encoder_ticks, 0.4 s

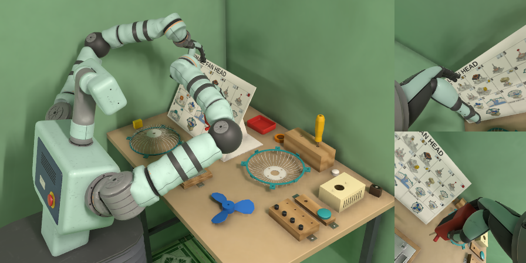R joints 121 45 -63 98 117 -122 120, 546 -12 260, 1 0 -100, 100 0 1, 36, tips 13 14 105, 19 63 105, 5 63 105. L joints 139 66 -94 83 -124 103 -148, 632 220 312, 0 0 -100, -94 -34 0, 81, tips 13 10 103, 18 -89 104, 3 -90 105. Torso joints 128. Base. Camera -168 -1111 1006, 43 73 -54, 84 -54 -5
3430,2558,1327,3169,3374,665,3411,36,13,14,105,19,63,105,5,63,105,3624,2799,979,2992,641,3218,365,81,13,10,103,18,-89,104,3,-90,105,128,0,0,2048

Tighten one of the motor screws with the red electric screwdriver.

3520,2526,1275,3223,3460,659,3533,21,16,46,95,18,48,102,5,47,99,3624,2798,979,2991,640,3217,366,81,13,10,103,18,-89,104,3,-90,105,128,0,0,2048
